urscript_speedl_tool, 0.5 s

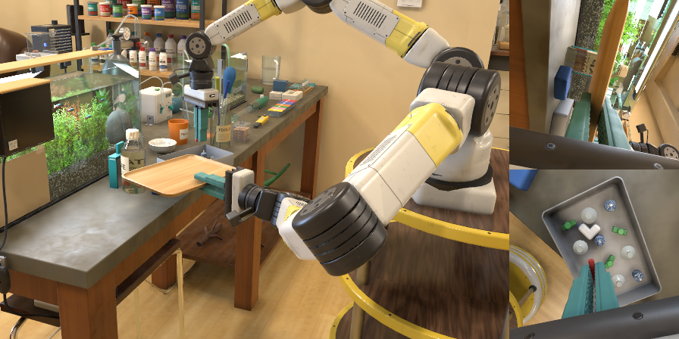R -138 429 1474, 0 100 0, -62 0 79, 6. L -108 449 1167, -77 1 63, -1 -100 0, 12. Camera 1281, 1 33 94, 100 -4 0

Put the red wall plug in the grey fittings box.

speedl(in_tool([0.000, 0.001, 0.047, 0.00, 0.00, 0.00]), a=5) # right
rq_move(255) # right
speedl(in_tool([0.000, 0.000, 0.000, 0.00, 0.00, 0.00]), a=5) # left
rq_move(255) # left
